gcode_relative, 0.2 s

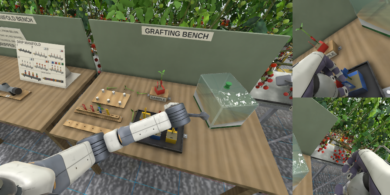R 548 -376 345, 35 -19 -92, 81 -43 40, 16, tips 17 25 107, 17 69 108, 6 43 74, -10 40 66, -22 39 60. L 560 -14 105, 10 -3 -99, -98 -16 -9, 3, tips 15 -32 124, 16 -56 123, 6 -44 73, -10 -42 62, -21 -39 58. Base. Head 15 45. Camera 127 21 665, 69 18 -71, 26 -97 0

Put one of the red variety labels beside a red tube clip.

T1 G91 G1 X0.0 Y0.0 Z0.0 A0.0 B0.0 C0.0 S16.0
T2 G91 G1 X-2.2 Y1.2 Z9.2 A0.0 B0.0 C0.0 S6.5
T2 M100 (index) -0.8 -3.0 0.5
T2 M100 (middle) 0.0 0.0 1.6
T2 M100 (ring) 0.0 0.1 1.5
T2 M100 (little) 0.5 0.0 1.2
